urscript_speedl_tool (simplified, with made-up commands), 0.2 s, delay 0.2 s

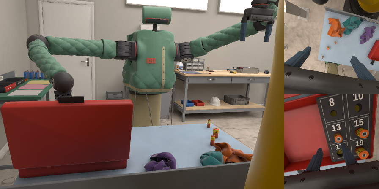R -326 370 875, -1 100 -1, -97 -1 -25, 50. L 486 -48 949, 0 100 0, -97 0 -22, 110. Base. Camera 504, 1 22 97, 100 -4 0

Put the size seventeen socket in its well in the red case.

right: speedl(in_tool([-0.015, -0.231, 0.001, 0.00, -0.01, -0.09]), a=5)
right: rq_move(140)
left: speedl(in_tool([0.000, 0.000, 0.000, 0.00, 0.00, 0.00]), a=5)
left: rq_move(0)
set_base([0.000, 0.000, 0.00])
